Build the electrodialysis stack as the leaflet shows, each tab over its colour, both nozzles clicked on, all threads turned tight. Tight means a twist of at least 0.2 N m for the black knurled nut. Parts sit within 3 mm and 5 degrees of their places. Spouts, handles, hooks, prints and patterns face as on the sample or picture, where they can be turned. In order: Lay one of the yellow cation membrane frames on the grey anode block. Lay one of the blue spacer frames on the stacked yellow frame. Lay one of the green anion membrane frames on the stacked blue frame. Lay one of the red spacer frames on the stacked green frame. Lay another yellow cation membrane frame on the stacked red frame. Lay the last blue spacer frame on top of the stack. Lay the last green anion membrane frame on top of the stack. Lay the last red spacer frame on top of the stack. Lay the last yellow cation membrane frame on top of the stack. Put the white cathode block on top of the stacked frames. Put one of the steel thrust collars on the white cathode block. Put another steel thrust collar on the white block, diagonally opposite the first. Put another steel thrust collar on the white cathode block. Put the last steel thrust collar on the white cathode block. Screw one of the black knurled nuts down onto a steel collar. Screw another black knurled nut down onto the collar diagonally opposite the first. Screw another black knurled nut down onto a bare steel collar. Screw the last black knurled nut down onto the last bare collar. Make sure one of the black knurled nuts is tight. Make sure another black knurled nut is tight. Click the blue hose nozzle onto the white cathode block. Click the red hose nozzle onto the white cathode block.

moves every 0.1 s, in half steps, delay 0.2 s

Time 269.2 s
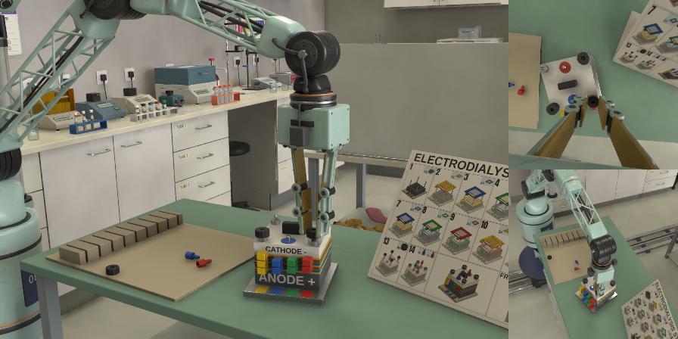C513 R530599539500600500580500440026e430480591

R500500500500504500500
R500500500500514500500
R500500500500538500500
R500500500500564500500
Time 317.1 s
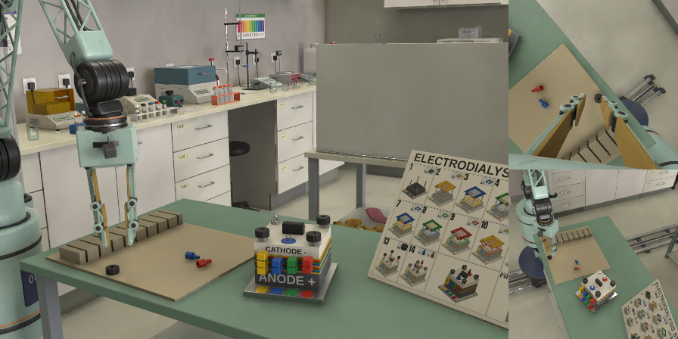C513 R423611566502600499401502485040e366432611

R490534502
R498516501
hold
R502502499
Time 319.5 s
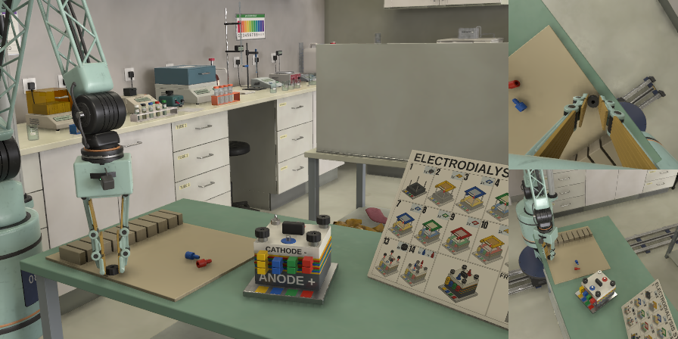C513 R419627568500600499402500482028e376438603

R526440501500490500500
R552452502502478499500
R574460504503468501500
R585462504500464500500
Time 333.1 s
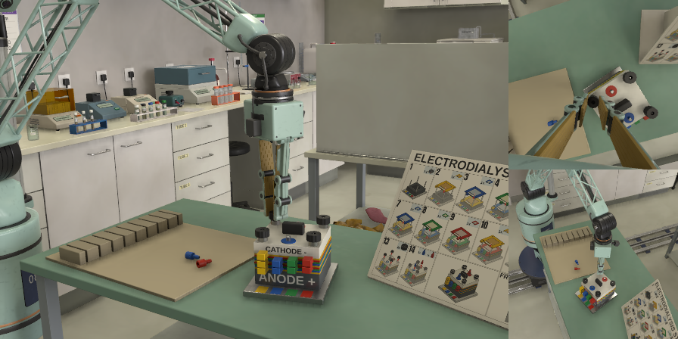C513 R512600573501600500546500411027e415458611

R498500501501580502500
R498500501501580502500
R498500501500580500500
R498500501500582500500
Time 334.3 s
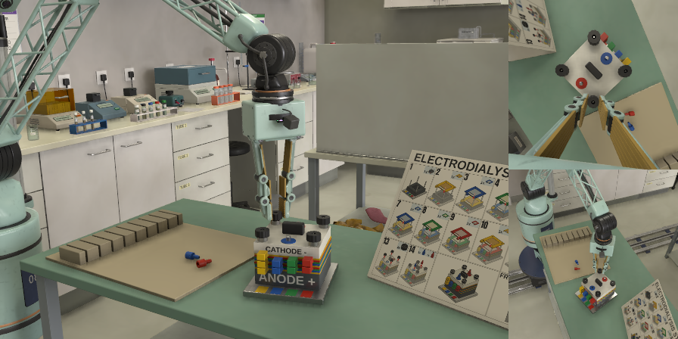C513 R512600573500600499404500471027e415458611

R499500503500580500500
R498500501502580499500
R498500501502580499500
R501500502500582500500
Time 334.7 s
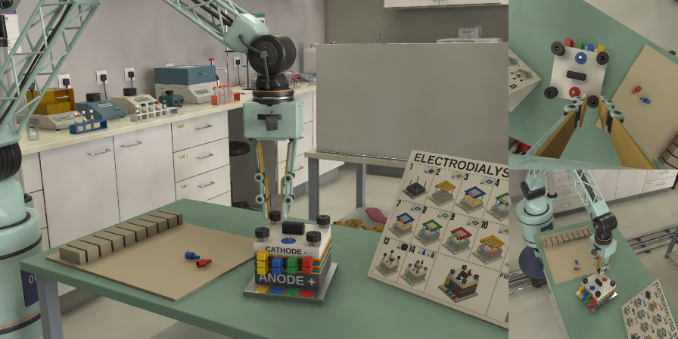C513 R512600573500600499402500522027e415459611

R501500502500582500500
R501500502500580500500
R501500502502580499500
R501500502500580500500
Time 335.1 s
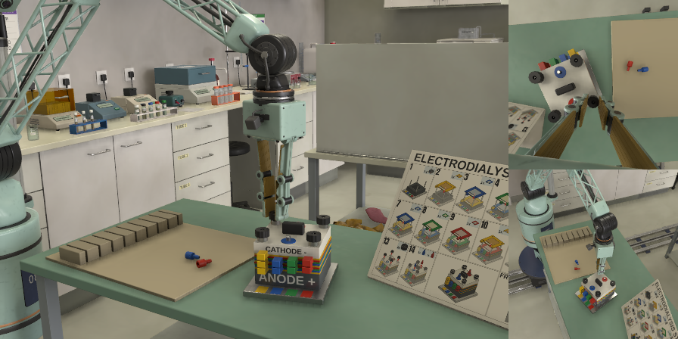C513 R512600573499600499437500577027e416459611

R500500500500582500500
R500500500502582499500
R500500500500576500500
R501500502500548500500
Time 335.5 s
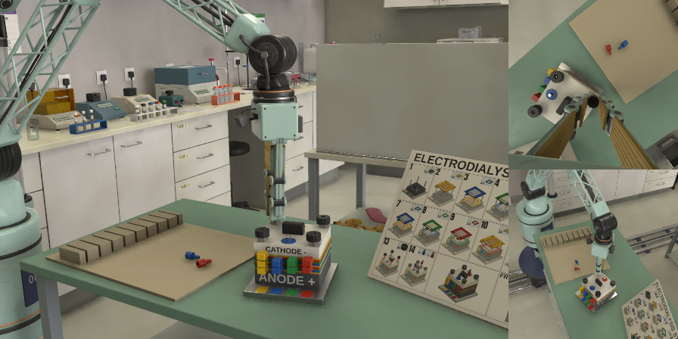C513 R512600573499600500490500599027e416459611

hold
R500500500500502500500
hold
R500500500500500500510
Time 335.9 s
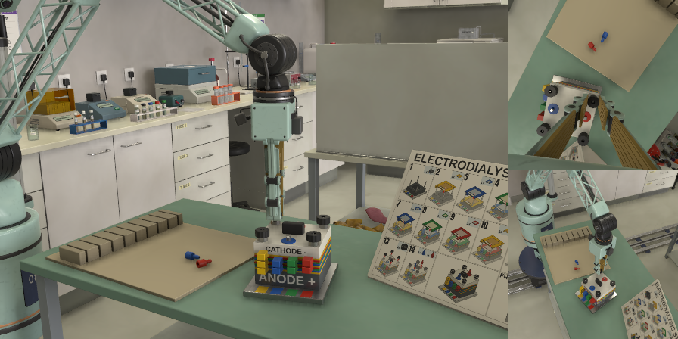C513 R512600573499600500518500598027e416459611

R500500500500494500507
R500500500500484500500
R500500500500458500500
R500500500500434500500
R500500500500422500500
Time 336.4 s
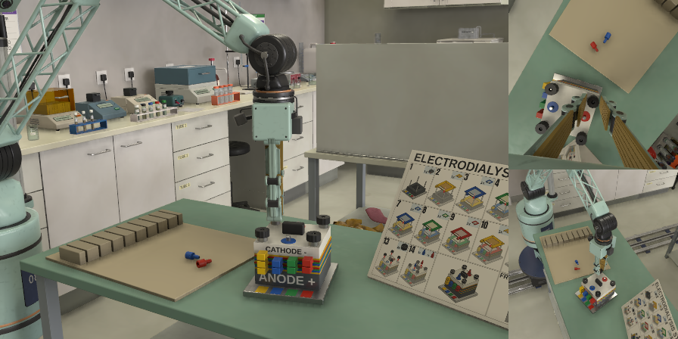C513 R512600573499600500510500599035e416459611

R500500500500420500500
R500500500500418500500
R500500500500418500500
R500500500500418500500
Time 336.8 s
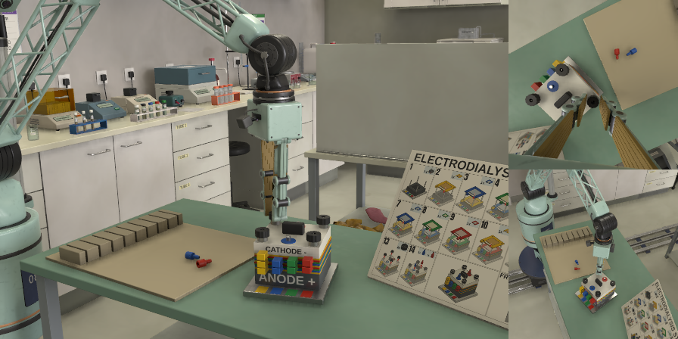C513 R512600573499600500463500593035e416459611

R500500500500420500500
R500500500500420500500
R500500500500420500500
R500500500500420500500
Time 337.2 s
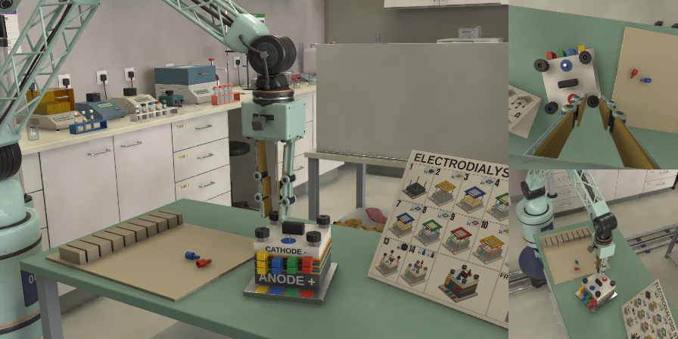C513 R512600573500600499414500551034e415459611

R500500500500418500500
R500500500500418500500
R500500500500418500500
R500500500501420502500
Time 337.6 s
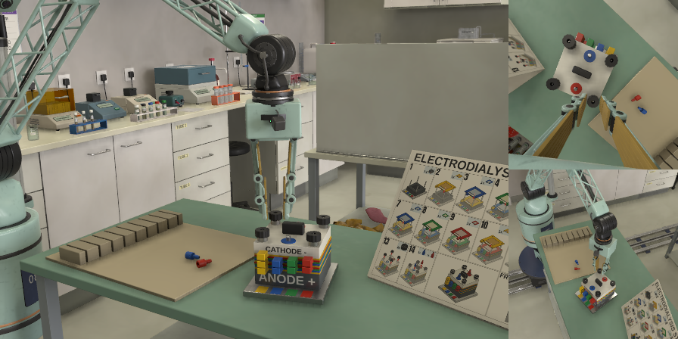C513 R512600573500600499400500494035e415459611

R500500500501420502500
R500500500500420500500
R500500500500420500500
R500500500500418500500
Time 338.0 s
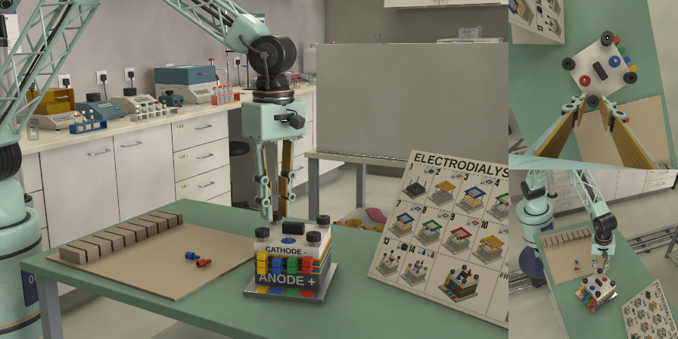C513 R512600573500600500420500440035e415459611

R500500500500418500500
R498498501500420500500
R500500500500420500500
R500502500500420500500
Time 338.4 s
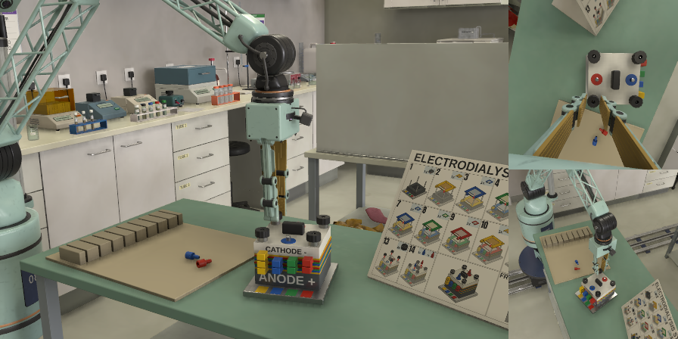C513 R512600573500600500466500406034e415459611

R500500500500418500500
R500498500500418500500
R500500500500420500500
R500500500500420500500
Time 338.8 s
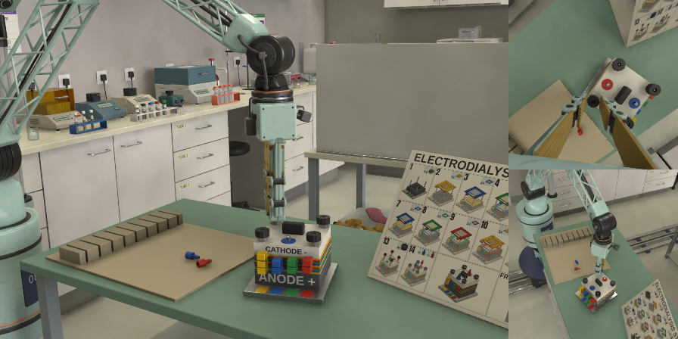C513 R512600573500600500524500403035e415458611

R500500500500418500500
R500500500500418500500
R500500500500420500500
R500500500500420500500
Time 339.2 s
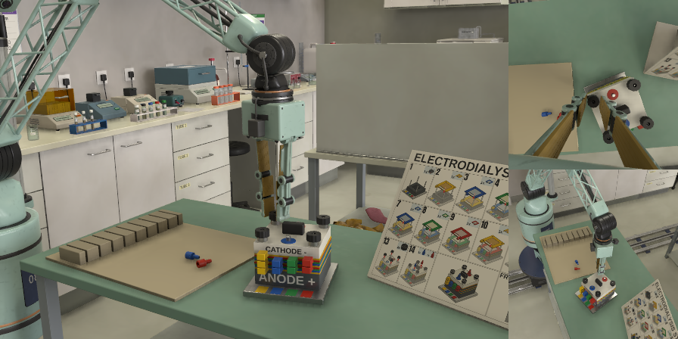C513 R512600573500600500574500432035e415458611

R500500500500420500500
R500500500500418500500
R500500500500418500500
R500500500500420500500
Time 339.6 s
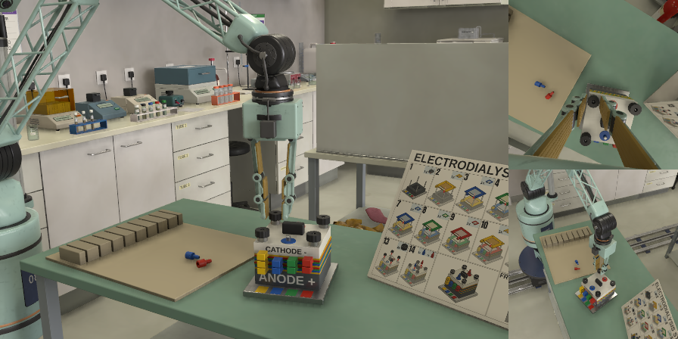C513 R512600573500600500599500484034e415459611

R500500500500420500500
R500500500500420500500
R500500500500418500500
R502500499500418500500
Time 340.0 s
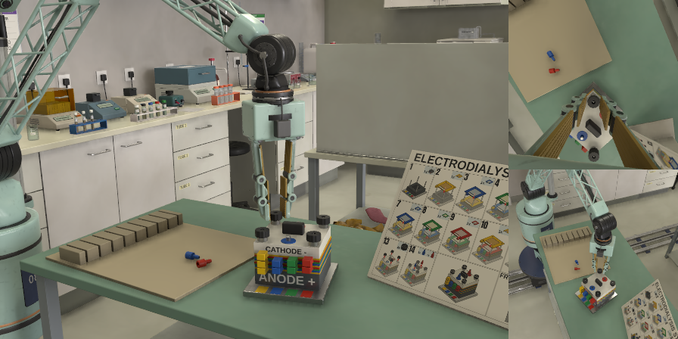C513 R512600573500600500591500541035e415459611

R502500499500424500500
R500500500500452500500
hold
R500500500500498500500
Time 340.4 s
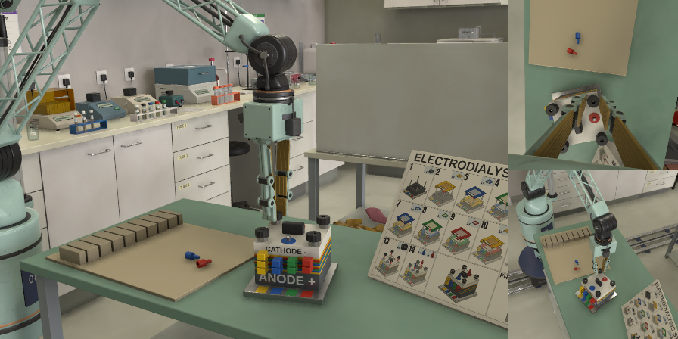C513 R512600573500600500560500580035e416459611

hold
hold
R500500500500506500489
R500500500500514500500
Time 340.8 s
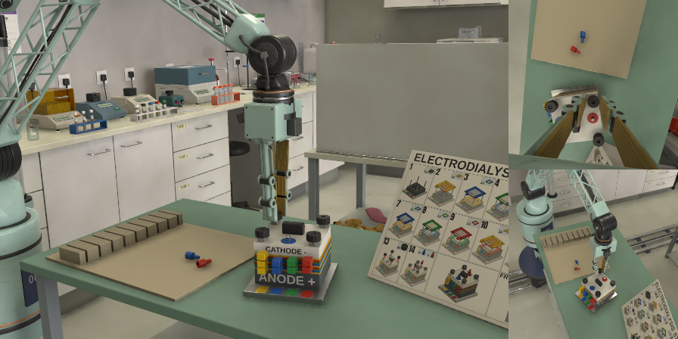C513 R512600573500600500553500585034e416459611

R500500500500540500500
R500500500500566500500
R500500500500580500500
R500500500500582500500
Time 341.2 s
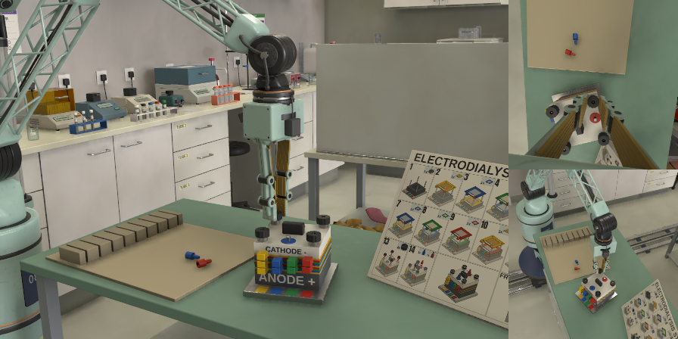C513 R512600573500600500569500573028e416459611

R500500500500582500494
R500500500500580500500
R500500500500580500500
R500500500500580500500
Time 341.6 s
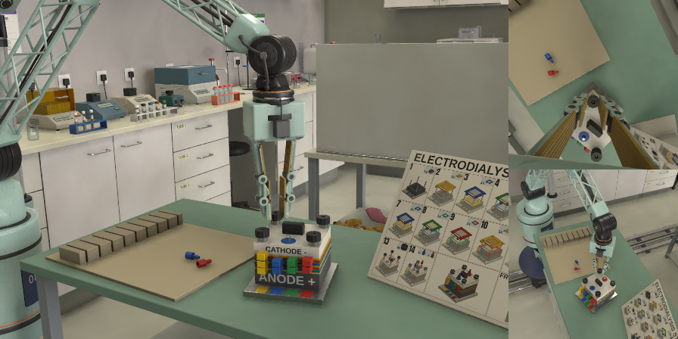C513 R512600573500600500596500529027e415459611

R500500500500582500500
R500500500500582500500
R500500500500582500500
R498500501500580500500
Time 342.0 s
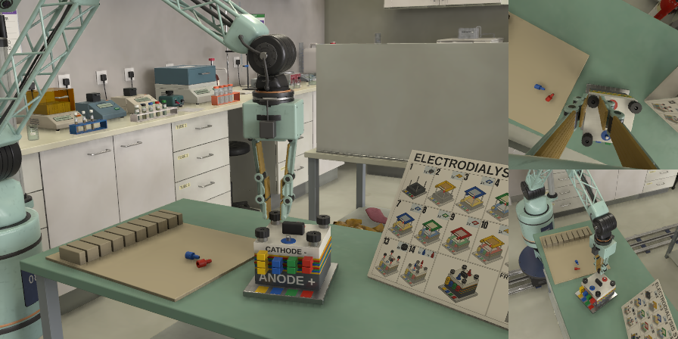C513 R512600573500600500596500472027e415459611

R498500501500580500500
R498500501500582500500
R498500501500582500500
R498500501500580500500
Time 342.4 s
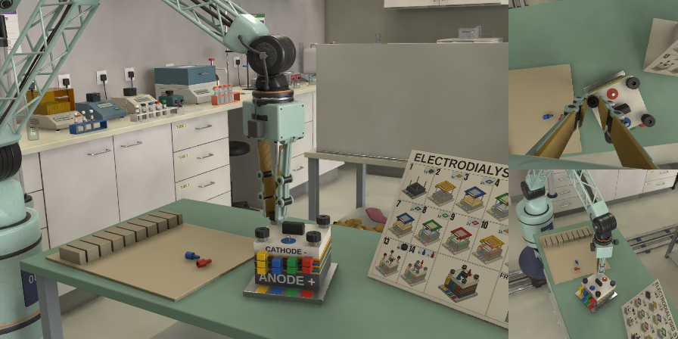C513 R512600573500600500559500419027e415459611

R498500501500580500500
R498500501500582500500
R498500501498582501500
R498500501498580501500
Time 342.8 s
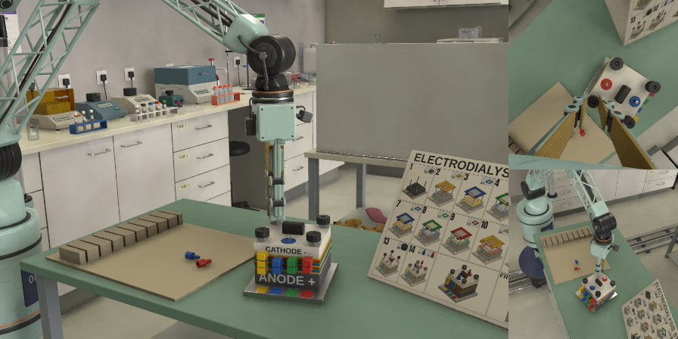C513 R512600573501600500504500400027e415459611

R498500501500580500500
R498500501500582500500
R498500501500582500500
R498500501500580500500
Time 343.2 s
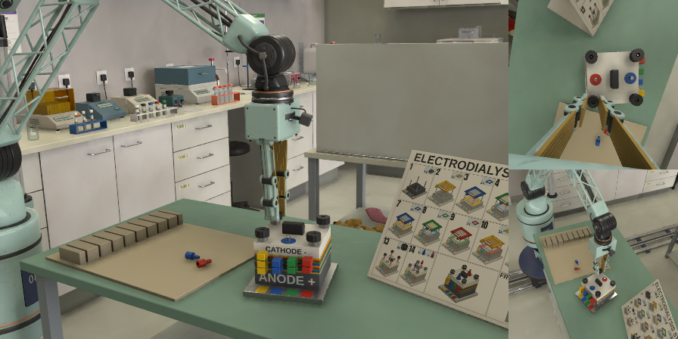C513 R512600573501600500448500415027e415459611

R498500501500580500500
R498500501500582500500
R498500501501582502500
R498500501501582502500
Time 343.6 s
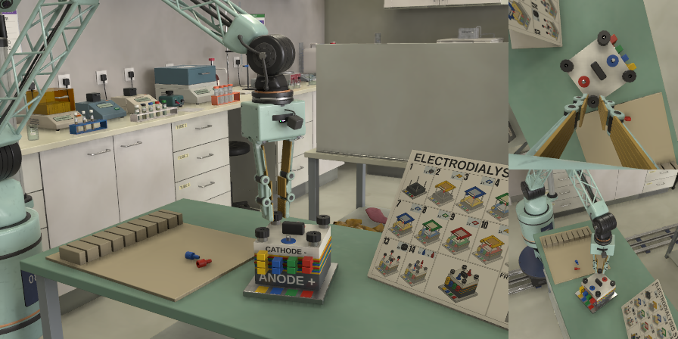C513 R512600573501600500413500451027e415458611

R498500501500580500500
R499500503500580500500
R499500503500580500500
R500500500500582500500
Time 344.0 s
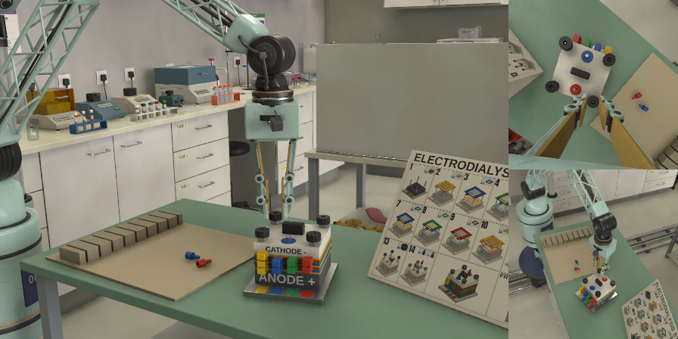C513 R512600573500600500401500515027e415459611

R500500500501582502500
R500500500500582500500
R500500500500580500500
R500500500500580500500
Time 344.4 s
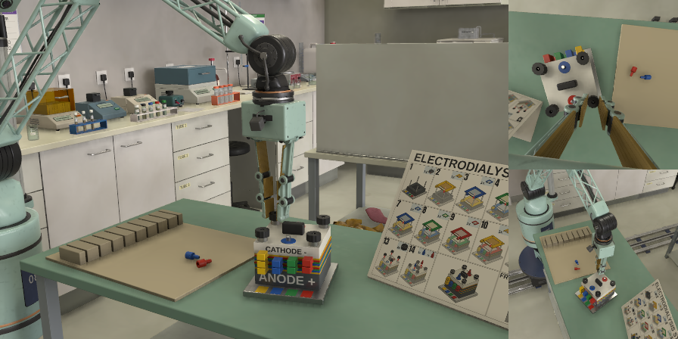C513 R512600573500600500426500567027e415459611

R500500500500580500500
R500500500500582500500
R500500500500582500500
R500500500502576499500
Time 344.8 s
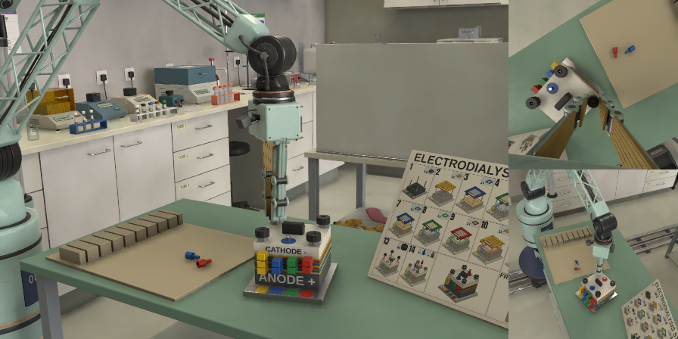C513 R512600573500600500468500595027e416459611

R500500500500548500500
R500500500500518500500
hold
hold
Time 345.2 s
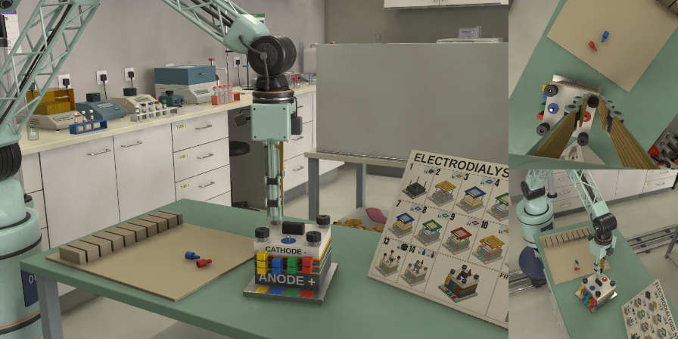C513 R512600573500600500517500598027e416459611

R500500500500494500510
R500500500500484500507
R500500500500460500500
R500500500500434500500
R500500500500420500500
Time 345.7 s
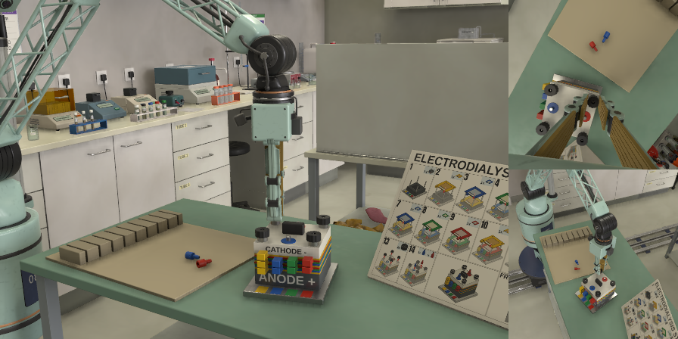C513 R512600573500600500514500599029e416459611

R500500500500418500500
R500500500500418500500
R500500500500420500500
R500500500501420502500
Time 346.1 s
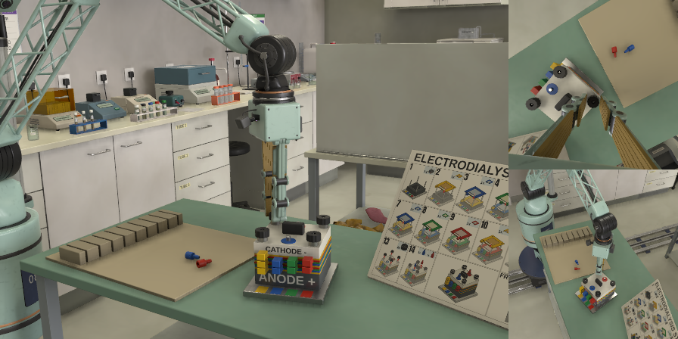C513 R512600573500600500463500593035e416459611

R500500500501418502500
R500500500500418500500
R500500500500420500500
R500500500500420500500
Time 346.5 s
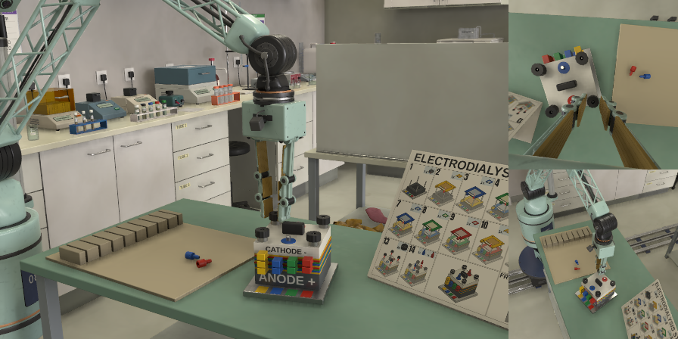C513 R512600573499600500418500557034e416459611

R500500500500420500500
R500500500500418500500
R500500500500418500500
R500502500500418500500
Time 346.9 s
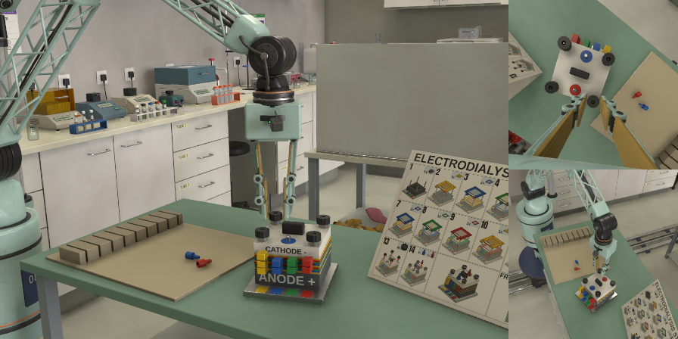C513 R512600573500600499400500502035e416459611

R498498501500420500500
R500498500500420500500
R500500500500420500500
R500500500500418500500
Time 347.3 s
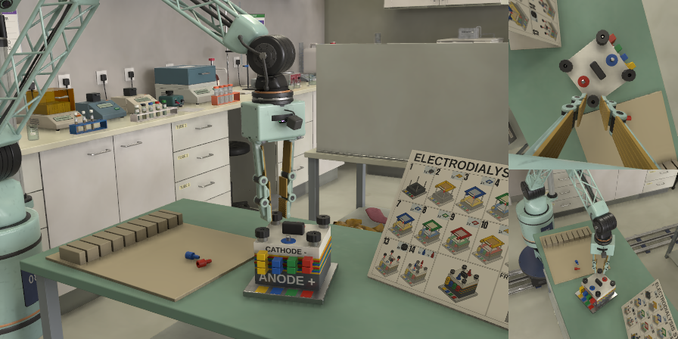C513 R512600573500600499416500446035e415459611

R500500500500418500500
R500500500500420500500
R500500500500420500500
R500500500500420500500
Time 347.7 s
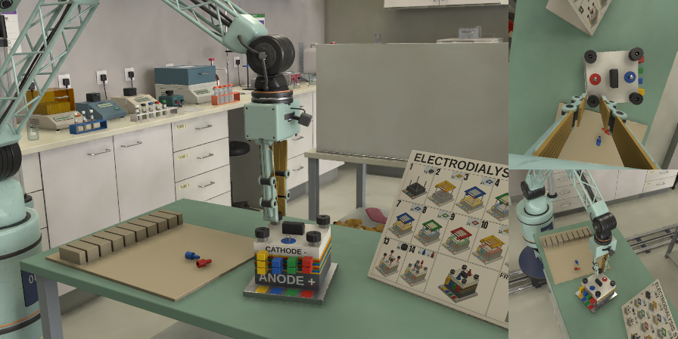C513 R512600573501600500453500412035e415458611

R500500500500418500500
R500500500500418500500
R500500500500418500500
R500500500500420500500
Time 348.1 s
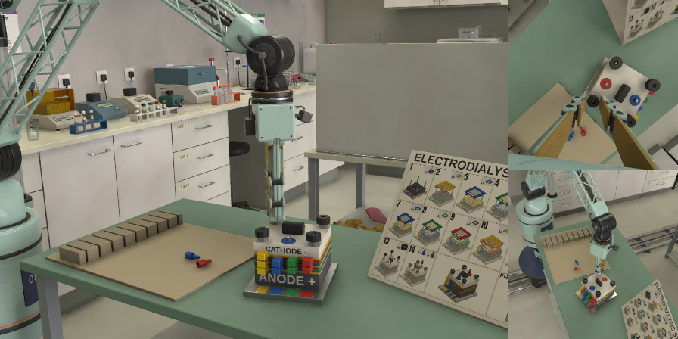C513 R512600573501600500516500401035e415458611

R500500500500420500500
R500500500500420500500
R500500500500418500500
R500500500500418500500
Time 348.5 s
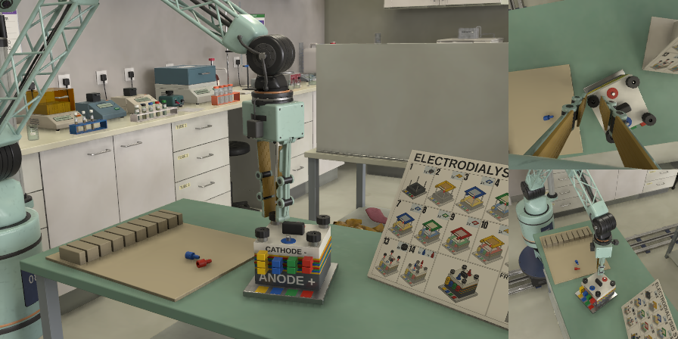C513 R512600573501600501568500427035e415459611

R500500500500420500500
R500500500500420500500
R500500500500420500500
R500500500500418500500
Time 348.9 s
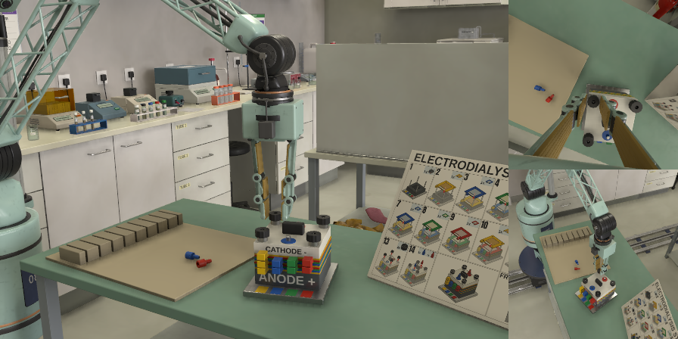C513 R512600573500600501597500477034e415459610

R500500500500418500500
R500500500499418498500
R500500500499420498500
R500500500500420500500
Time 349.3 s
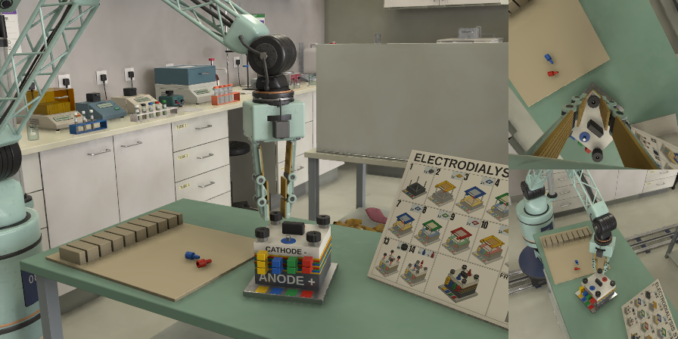C513 R512600573500600501594500535035e416459610

R500500500500426500500
R500500500500452500500
R500500500500482500500
hold
